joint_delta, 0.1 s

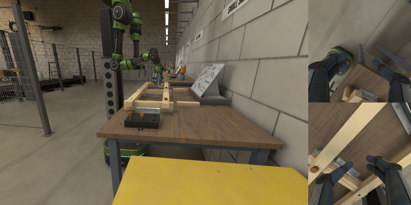R joints 14 -17 128 33 -94 122, 366 -237 151, -5 -4 -100, -62 -78 6, 30, tips 0 -24 145, 12 23 147, -12 23 146. L joints 102 -1 112 38 -95 117, 68 613 147, 0 0 -100, 87 50 0, 60, tips 0 39 146, 12 -38 146, -12 -38 147. Torso joints 719. Base. Camera 440 -1326 306, -9 95 -29, 99 10 1

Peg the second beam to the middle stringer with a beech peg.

R642541467506473468501t500500500i500500500m500500500 L500500500500500500501t500500500i500500500m500499500 B500500500
